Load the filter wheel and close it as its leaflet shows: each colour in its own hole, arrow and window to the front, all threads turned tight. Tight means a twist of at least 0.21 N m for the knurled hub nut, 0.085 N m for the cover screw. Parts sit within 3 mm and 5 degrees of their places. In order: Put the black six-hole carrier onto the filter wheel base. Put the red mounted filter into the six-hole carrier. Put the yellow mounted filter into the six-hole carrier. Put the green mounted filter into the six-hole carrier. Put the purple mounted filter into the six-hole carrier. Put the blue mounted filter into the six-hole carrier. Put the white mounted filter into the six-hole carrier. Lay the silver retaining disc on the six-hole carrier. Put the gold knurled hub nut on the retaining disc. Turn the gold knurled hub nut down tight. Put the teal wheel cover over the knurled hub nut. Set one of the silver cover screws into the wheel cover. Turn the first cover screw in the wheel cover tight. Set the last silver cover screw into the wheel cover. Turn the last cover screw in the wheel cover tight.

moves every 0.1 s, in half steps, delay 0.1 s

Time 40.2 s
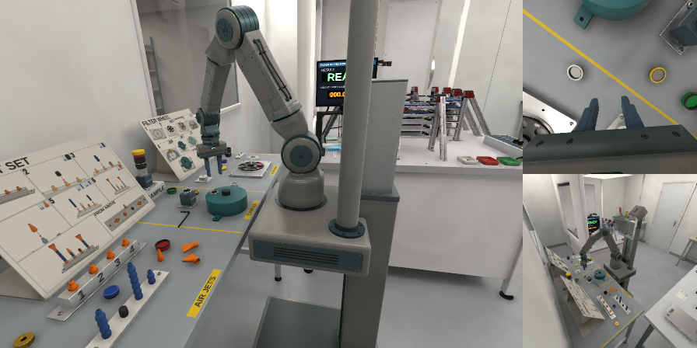C521 R448593493500600501412500453037e488470448

R428512434
R441514445
R457516462
R477512479
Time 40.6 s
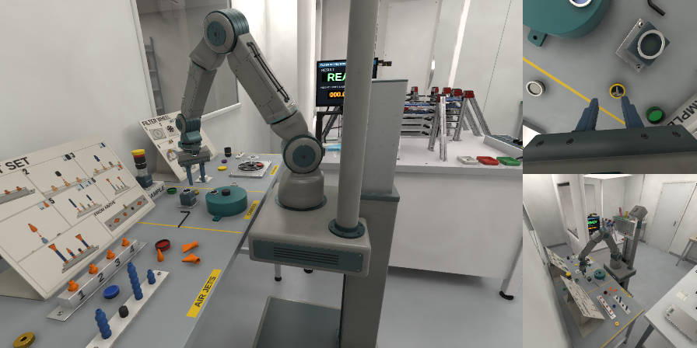C521 R436596482500600501412500453037e483472443

R491506491
hold
R500500500
hold
R502508500
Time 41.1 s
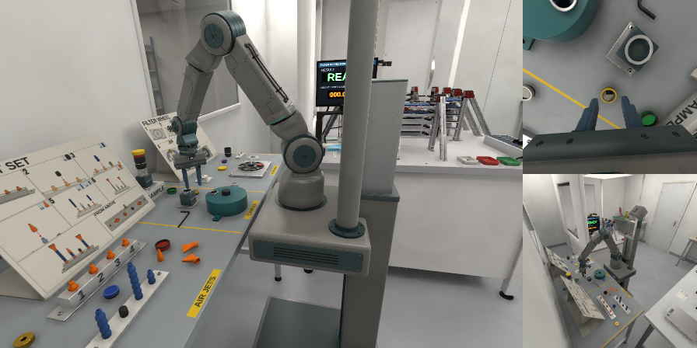C521 R434597480500600500412500453037e481474442

R504522499
R505532497
R502530498
R502520500
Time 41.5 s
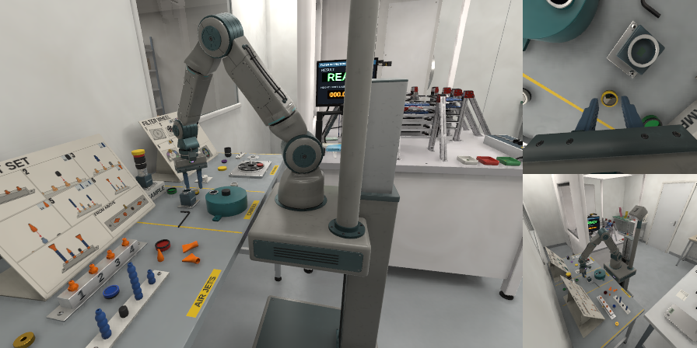C521 R435601479500600500412500453037e478475443

R502508500
hold
hold
R500500500500500500488
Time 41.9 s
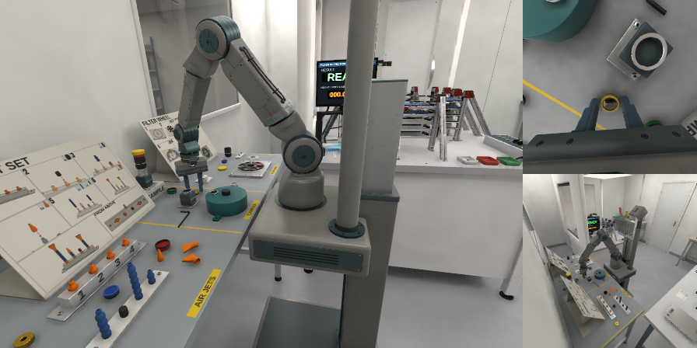C521 R435603479500600500412500453037e477476444

hold
hold
hold
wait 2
R500478500
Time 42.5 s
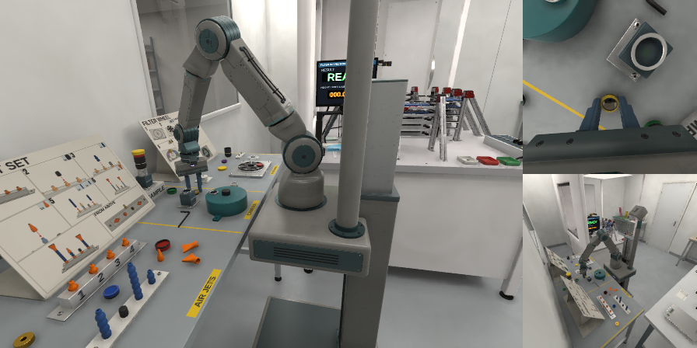C521 R435604479500600500412500453029e477476444

R502456502
R507452509
R513464522
R530474549
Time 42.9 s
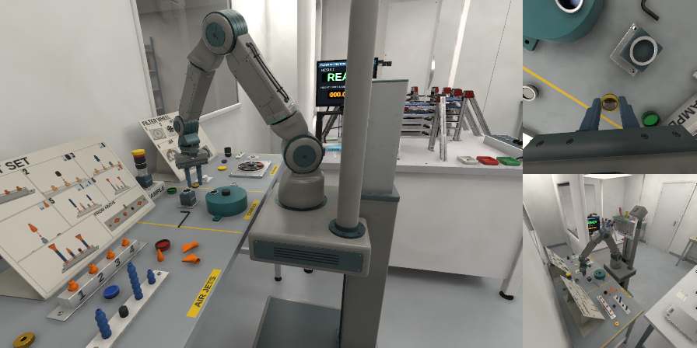C521 R436596480499600500412500453029e482473443

R546482573
R556486589
R558490593
R558492593
